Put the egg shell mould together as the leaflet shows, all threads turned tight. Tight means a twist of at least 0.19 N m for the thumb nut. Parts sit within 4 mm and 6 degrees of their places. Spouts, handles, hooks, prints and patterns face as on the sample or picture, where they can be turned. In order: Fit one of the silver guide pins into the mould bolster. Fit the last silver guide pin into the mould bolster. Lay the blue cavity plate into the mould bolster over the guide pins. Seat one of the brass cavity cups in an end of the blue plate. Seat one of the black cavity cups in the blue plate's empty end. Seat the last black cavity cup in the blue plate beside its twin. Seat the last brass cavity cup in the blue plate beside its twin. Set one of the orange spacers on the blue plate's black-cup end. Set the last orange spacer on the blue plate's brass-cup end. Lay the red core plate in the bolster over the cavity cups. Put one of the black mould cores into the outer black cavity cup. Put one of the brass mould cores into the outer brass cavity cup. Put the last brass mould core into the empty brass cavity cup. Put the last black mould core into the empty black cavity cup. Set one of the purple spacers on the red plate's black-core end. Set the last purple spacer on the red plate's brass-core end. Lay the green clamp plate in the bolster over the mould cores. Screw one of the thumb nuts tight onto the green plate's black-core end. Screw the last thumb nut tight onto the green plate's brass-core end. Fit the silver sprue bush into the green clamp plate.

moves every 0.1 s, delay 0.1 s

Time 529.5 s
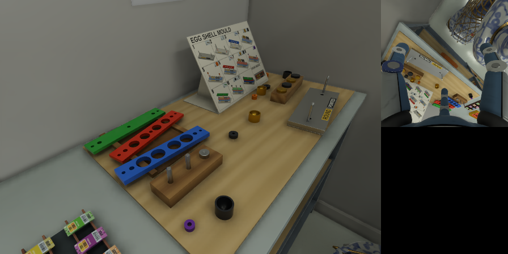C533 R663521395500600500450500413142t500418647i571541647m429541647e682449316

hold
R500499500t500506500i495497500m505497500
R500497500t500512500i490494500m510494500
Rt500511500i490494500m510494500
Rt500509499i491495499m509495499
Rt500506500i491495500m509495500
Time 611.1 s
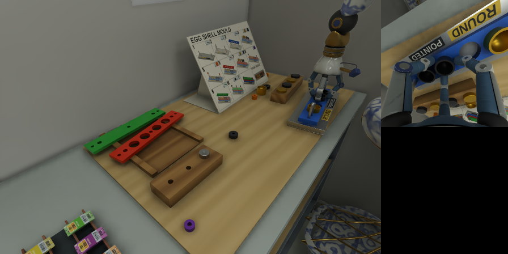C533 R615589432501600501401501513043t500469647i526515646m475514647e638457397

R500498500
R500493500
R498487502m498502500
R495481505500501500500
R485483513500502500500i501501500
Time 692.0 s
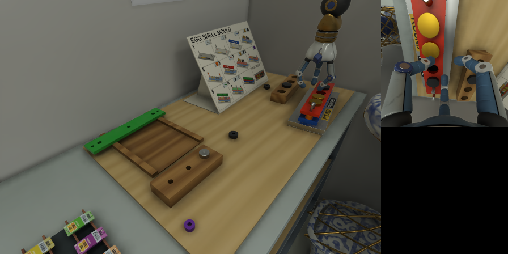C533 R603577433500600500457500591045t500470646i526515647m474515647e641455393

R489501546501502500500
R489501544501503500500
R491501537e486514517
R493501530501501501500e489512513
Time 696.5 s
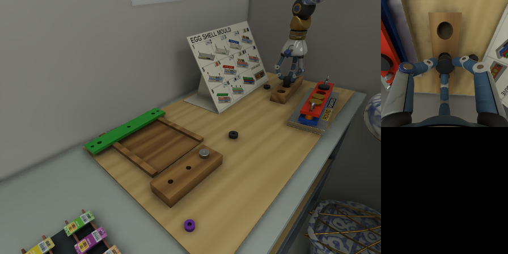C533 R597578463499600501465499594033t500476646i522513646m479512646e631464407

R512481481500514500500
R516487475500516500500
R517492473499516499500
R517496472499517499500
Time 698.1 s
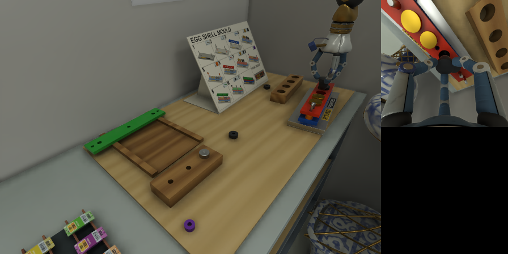C533 R615571432500600500530500595033t500476646i522513646m479512646e651451388

hold
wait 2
R500503499
R500506498
R500512499
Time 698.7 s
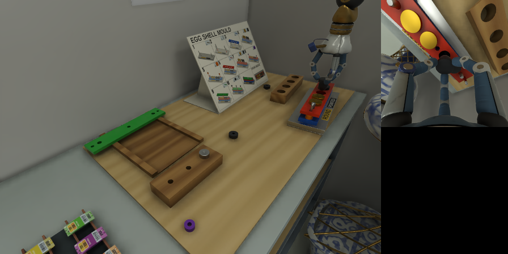C533 R615573432500600500530500595033t500476646i522513646m479512646e650451388

R500517500
R500518500
R500516500
R501511500501500501500
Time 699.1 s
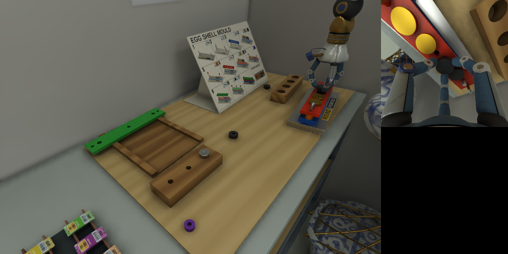C533 R615581432500600500530500596033t500476646i522513646m479512646e643454391

R501506500
hold
hold
hold
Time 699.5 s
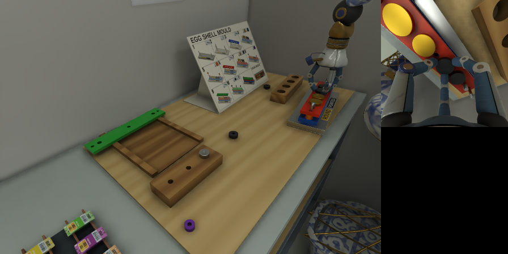C533 R615583432500600501530499596033t500476646i522513646m479512646e642454392

R500500500t500508497i490494496m510495496
Rt500503499i497498499m503498499
Rt500499500i501500500m499500500
Rt500499500i501501500m499500500
Rt500498500i501501500m498501500
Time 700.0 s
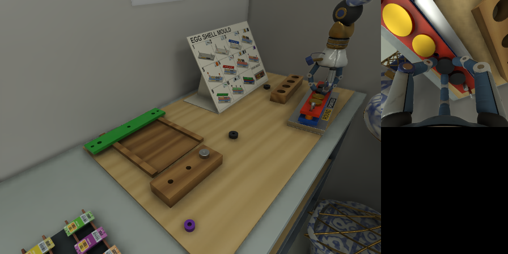C533 R615583432500600501530499596037t500474646i524514646m477513646e642454392

Rt500498500i502501500m498501500
Rt500497500m497501500
Rm498501500
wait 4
R500495500t500505500i495498500m504498500
R500490501499499500500t500511500i490495500m509495500
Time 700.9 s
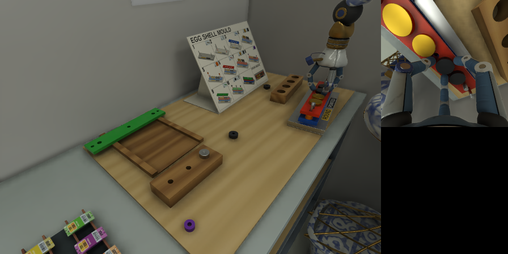C533 R615583432500600501530499595042t500471646i526514646m475514646e643454391

R500490504500494501500t500512500i490494500m510494500
R499492507501490502500t500510500i490494500m510494500
R498494511502487503500t500504499i494497498m505497498
R499496515503484504500t500501500i498499500m501499500
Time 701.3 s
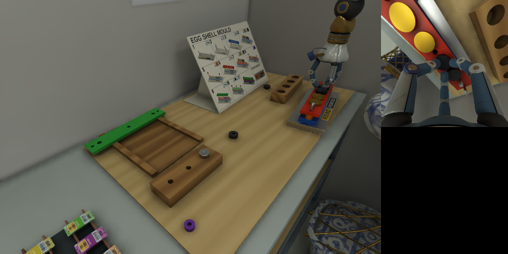C533 R615579433498600501522499598019t500483647i516509647m484509647e646453391

R498497518504483504500t500501499i498499499m502499499
R498498518504483503500t500505498i494496497m507496497
R498500517504483503500t500499500i501500500m500500501
R498501518504483503500t500502500i497498499m503499499
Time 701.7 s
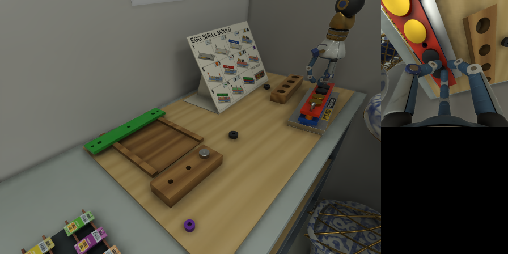C533 R614577442491599506493494600008t500487645i510506645m490506645e648453395

R498500518504483503500t500499502i502501502m498501502
R498500517505483503500t500502500i498499500m502499499
R498501517505483503500t500499500i501501501m499501501
R498501518505483503500t500499500i501501501
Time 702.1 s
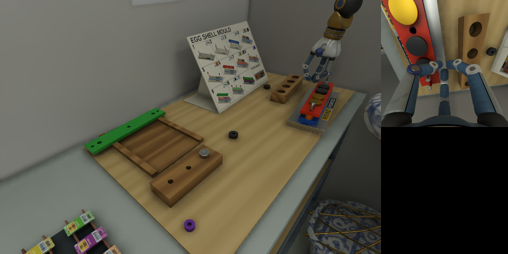C533 R613578449486599509471487595010t500487646i511506646m489506646e648453399

R498501518506483503500
R498501517506483503500
R498501517506483503500
R498501518507484502500
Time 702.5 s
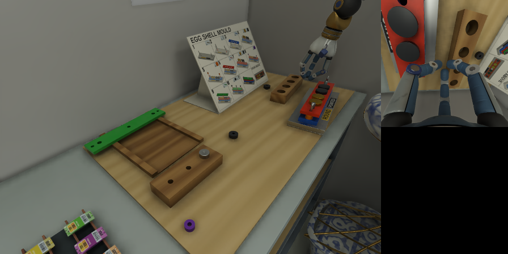C533 R612578458478597513445477581011t500486646i512507647m489507646e651455406

R498501517507484502500e504503511
R498501517507483502500
R498501517507483502500
R499501518508484502500
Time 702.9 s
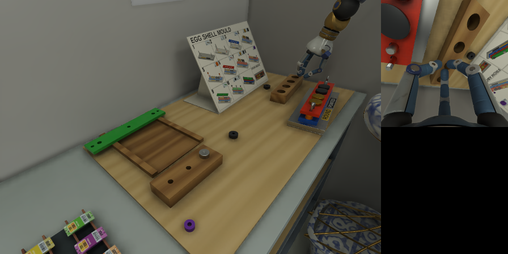C533 R611579466472595517428468561011t500486646i512507647m489507646e654457412

R498501518508484501500
R498501517508484501500
R498501517508484501500
R498500517509485501500
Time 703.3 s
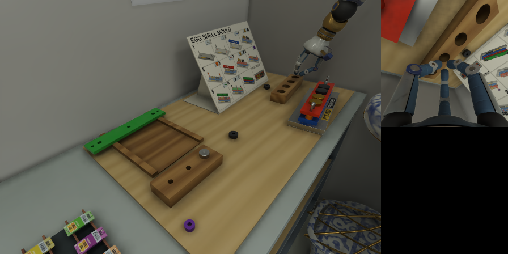C533 R610579473467592520417461540011t500486646i512507647m489507646e657458417

R498501517509485501500
R498501517508486501500
R499500510505491501500
R499499503
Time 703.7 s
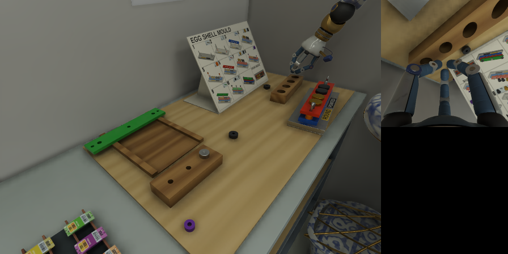C533 R609580481461589523411457513011t500486646i512507647m489507646e665462425

hold
hold
R500501508504493500500
R499501515509487500500
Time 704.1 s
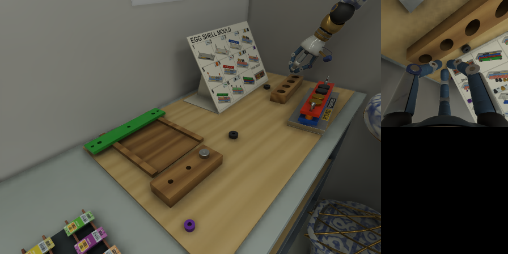C533 R609580482460589524411457512011t500486646i512507647m489507646e665462425

R498501518510485500500
R497501517510485500500
R498502517511486500500
R499501518511486501500
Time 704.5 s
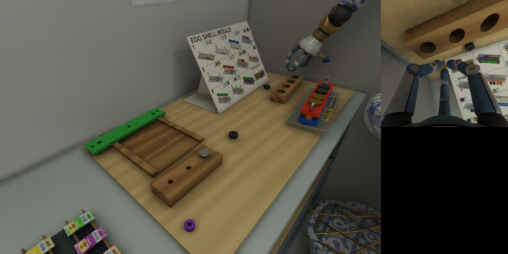C533 R608580490455585527411458483011t500486646i512507647m489507646e673467433

R498501518511486500500
R498501518511486500500
R497501517511486500500
R498501518511487499500
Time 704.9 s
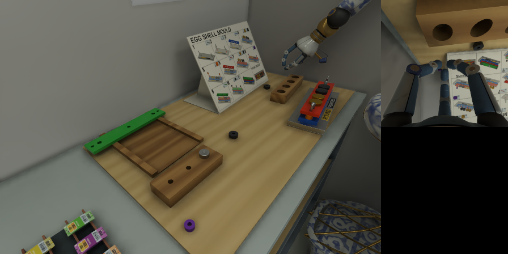C533 R607581498449580530417464457011t500486646i512507647m489507646e681474439

R496502522511488499500
R494502527509490500500
R489505538505494500500
R503501505500500500500
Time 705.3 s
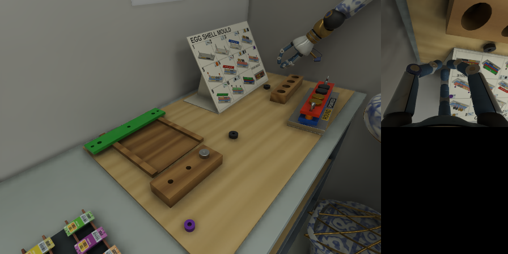C533 R605581504446577533424471442011t500486646i512507647m489507646e682478443

R503501505
hold
hold
hold
R501501502
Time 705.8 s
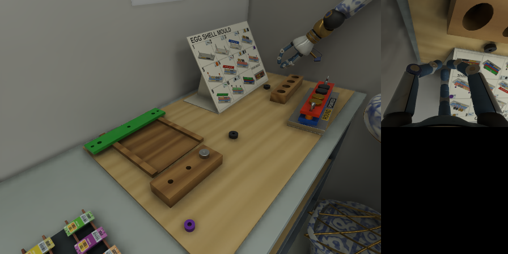C533 R605581504446577533424472441011t500486646i512507647m489507646e682478443

R499501499
R497502498
R497502498
hold
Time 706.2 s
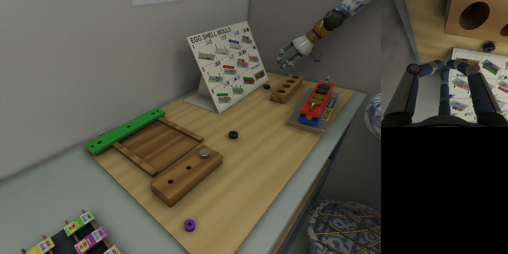C533 R604580504446577533424472442011t500486646i512507647m489507646e681477442

R501501503
R502501504
Re495498499
hold
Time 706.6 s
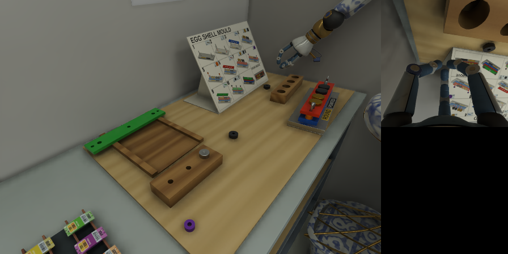C533 R604581504446577533424472442011t500486646i512507647m489507646e681477443

R500499500e493496497
Re491495496
hold
Re493497498
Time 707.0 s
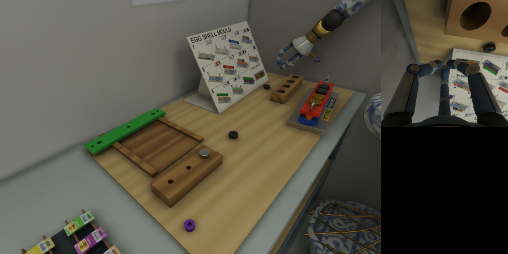C533 R604581504446577533424471442011t500486646i512507647m489507646e678476441

hold
hold
hold
R499500502499500498500
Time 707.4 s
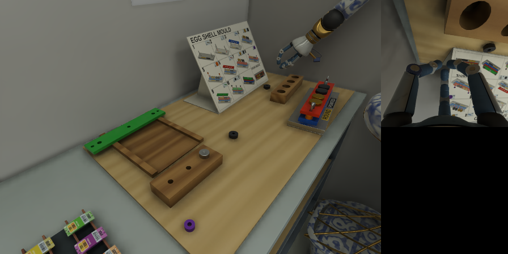C533 R604581504446577533424471442011t500486646i512507647m489507646e676475441

R498501504498500496500
R494501508496500494500
R491499514495500491500
R485498521494500488500
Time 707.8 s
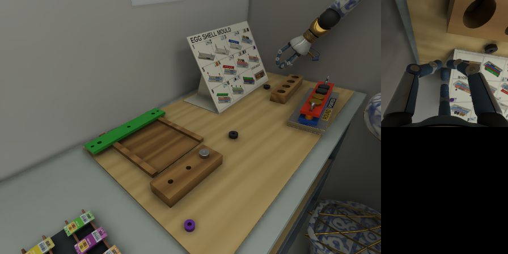C533 R603581507451582529422474443011t500486646i512507647m489507646e659473438

R480499527493500487500
R477500530495500489500
R475502530498500494500
R474503529501500500500
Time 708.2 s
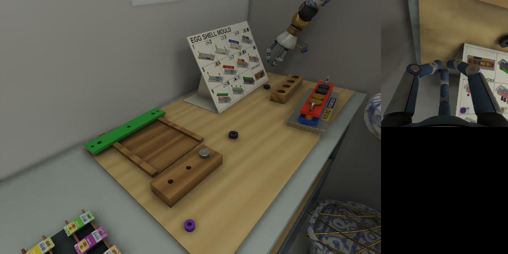C533 R596581517464591521419481444011t500486646i512507647m489507646e643481439

R473503528504501505500
R472503527506501509500
R471504525507500511500
R470504525508500512500
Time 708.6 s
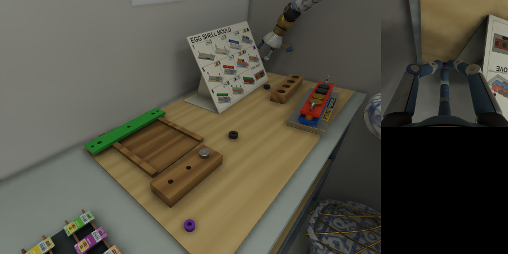C533 R582583531458587525420478444011t500486646i512507647m489507646e637497447

R469504523507500512500
R470505520506500510500
R473504518505500508500
R479503513
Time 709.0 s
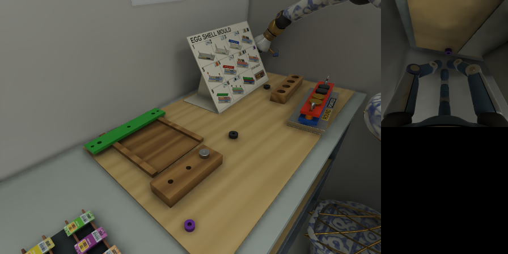C533 R570584539448579531424473441011t500486646i512507647m489507646e636508451

R487502508502501503500
R494500504
hold
hold
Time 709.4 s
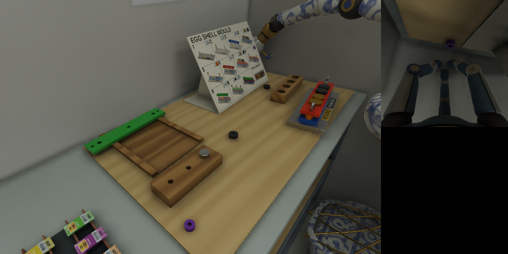C533 R563585543444576534425471440011t500486646i512507647m489507646e634517452

hold
hold
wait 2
R500499501
hold
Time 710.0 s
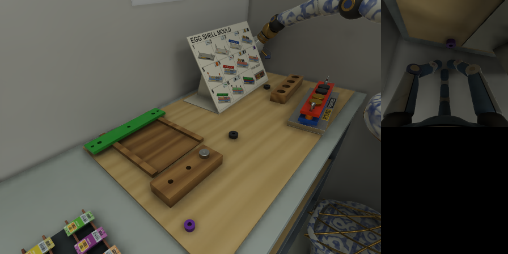C533 R563585543444575534425471441011t500486646i512507647m489507646e634517452

hold
hold
R498503500
R494506500501500501500
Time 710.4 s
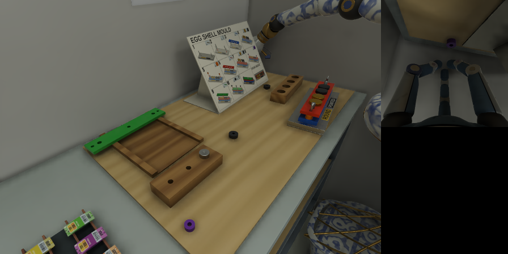C533 R563585544444575534425471441011t500486646i512507647m489507646e634517452

R487511499503500503500
R483515499505500504500
R488517500504500503500
R495518500501500502500
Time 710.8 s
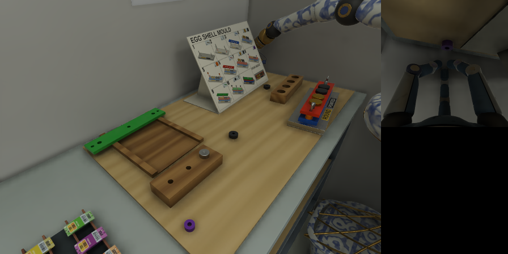C533 R557591543441571538426471439011t500486646i512507647m489507646e633521452

R499514500
R500509500
R502505499499500499500
R505501498498500498500
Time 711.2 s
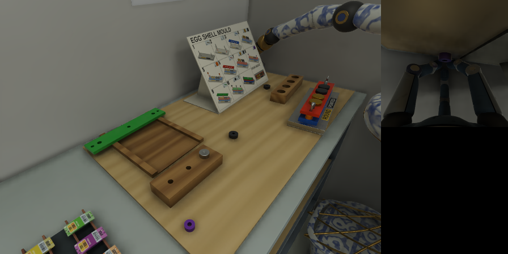C533 R557596543440571538426471439011t500486646i512507647m489507646e632527452

R507499497497500497500
R511499495495499495500
R516500492492499493500
R520499491491499492500
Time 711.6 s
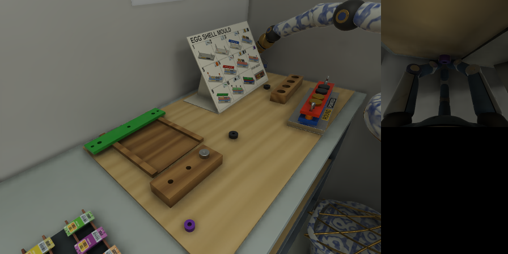C533 R561596541444577532425471440011t500486646i512507647m489507646e633526452

R522499490491499491500
R523499489491499489500
R522500488492499488500
R521500488494499487500
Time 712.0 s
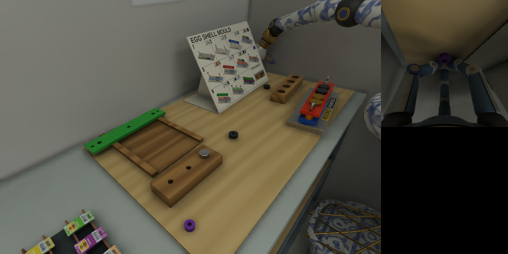C533 R572596536458589520421475443011t500486646i512507647m489507646e633522452

R521500489495500487500
R521500489495500486500
R521500488495500485500
R520500488496500485500
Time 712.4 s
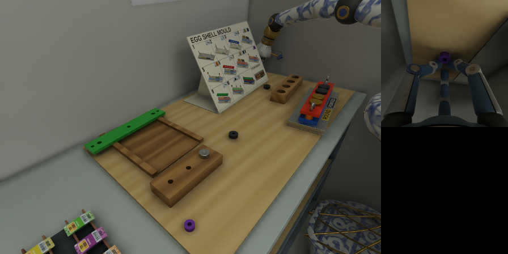C533 R581597531475596514418486445011t500486646i512507647m489507646e631521451

R518500490497500487500
R515500492498501489500
R510500494498501492500
R506500496499500495500
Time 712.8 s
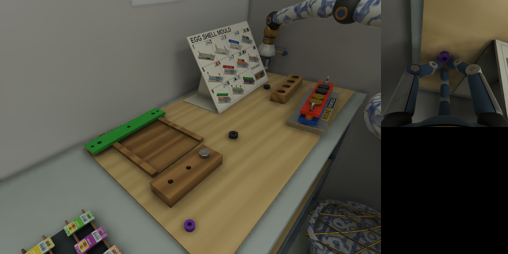C533 R589597527493599509416499446011t500486646i512507647m489507646e629520450

hold
hold
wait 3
Rt500494500i505503500m494503500
Rt500488500i510506500m489506500
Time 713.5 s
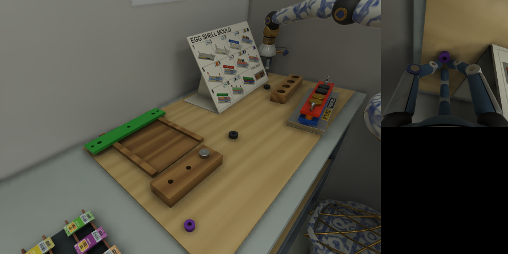C533 R589597527495599509416501446011t500486646i512507647m489507646e628520449

Rt500486500i512507500m487507500
hold
Ri507504500
Ri505503500
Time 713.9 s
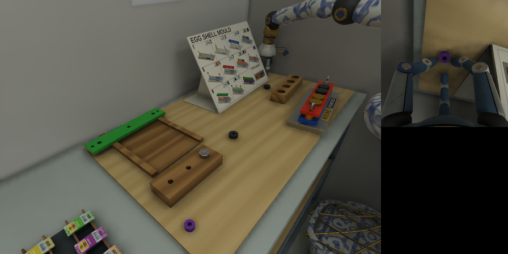C533 R589597527495599509416501446037t500472646i522513646m477513646e628520449

R501500499i504502500
R503500499499500499500
R506500498498500499500i503501501
R509501496497500498500i500500501
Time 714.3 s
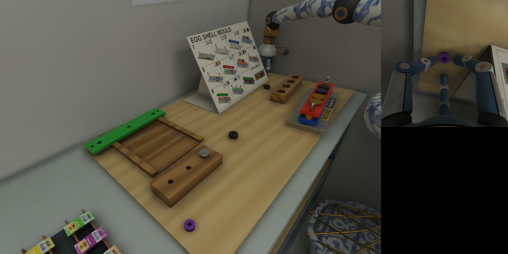C533 R590597526496600508416501446043t500471646i526515646m475515646e628520449

R509501495496500498500
R507501497
R504501498498500499500
Ri501499500
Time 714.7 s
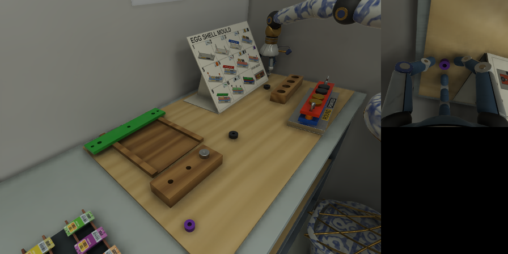C533 R594597524498600504416500446042t500471646i525515647m475515646e630520450

hold
hold
Ri501499501
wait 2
Rt500504500i496497500m504498500
hold
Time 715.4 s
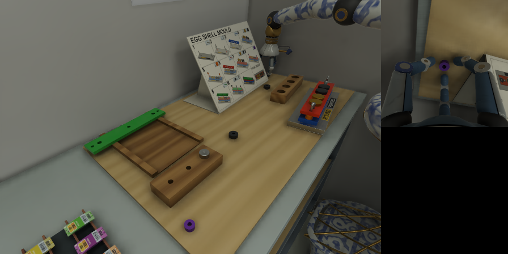C533 R594597524498600503416500446042t500471646i525515647m475515646e630521450

Rt500504500i495497500
Rt500504500i495497500m504498500
Rt500504500m504498500
Rt500504500i495497500m504498500
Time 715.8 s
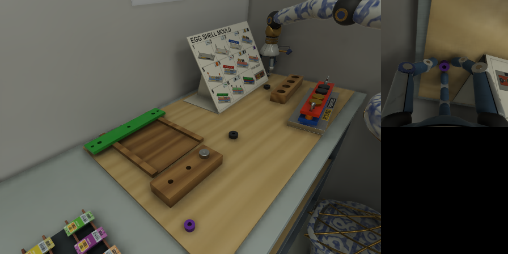C533 R594597524499600503416500446032t500476646i520512647m479512646e630521450

Rt500504500i495498500m504498500
Rt500504500i496498500m504498500
Rt500504500i495497500m504497500
Rt500504500m504497500
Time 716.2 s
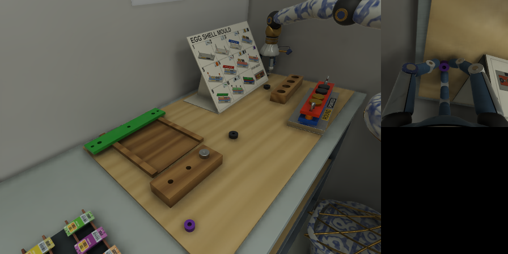C533 R594597524499600503416500446021t500481646i515509647m483510646e630521450

Rt500501500i498499499m502499499
Rt500504497i494497496m506496496
Rt500506497i492495495m508495495
Rt500506497
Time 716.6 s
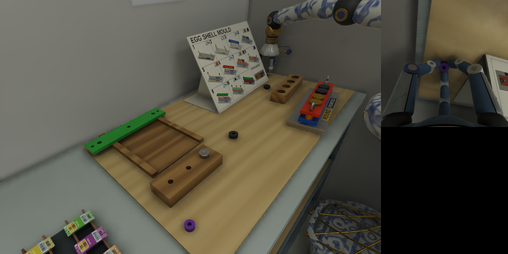C533 R594597524499600503416500446018t500482646i514508646m485509646e630521450

R501497500i493496497m507496497
R501493499
R503488494500499500500e494478490
R508484485500498500500e493458484
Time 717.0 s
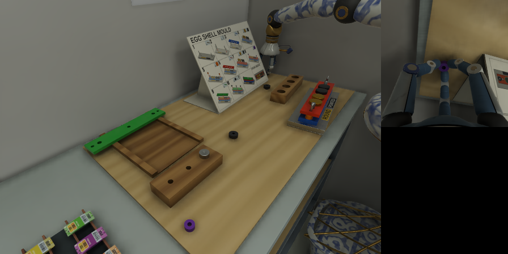C533 R594596524498600503416500446018t500482646i514508646m485509646e630519450

R514482475501498500500e496443478
R520482465500497500500e500439473
R522484458499496499500
R524485456499496499500
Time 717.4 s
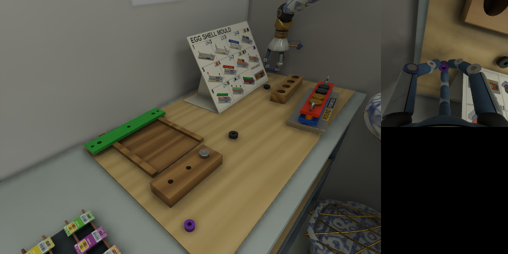C533 R602587509498600504419500441018t500482646i514508646m485509646e628490437

R524486456499497499500
R524486456499497499500
R524486457499496499500
R524486456499496499500m506495497
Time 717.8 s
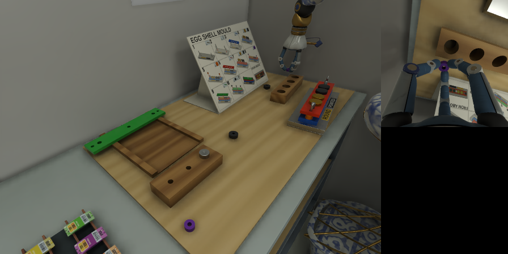C533 R612581489497600504422500437018t500482646i514508646m485509646e635472424

R524486456499496499500
R524486456499496499500e518474469
R523486458499497499500
R523486458498497499500
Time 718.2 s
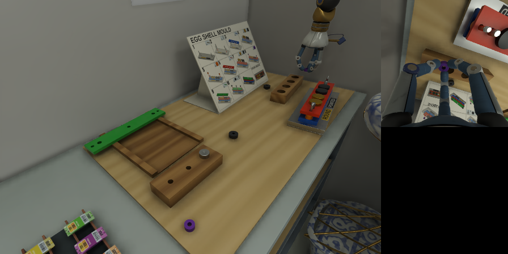C533 R622575470497600504426501433018t500482646i513508646m485509646e644459410

R522487461498497499500
R518490468499497499500
R513492477
R509495485499499499500
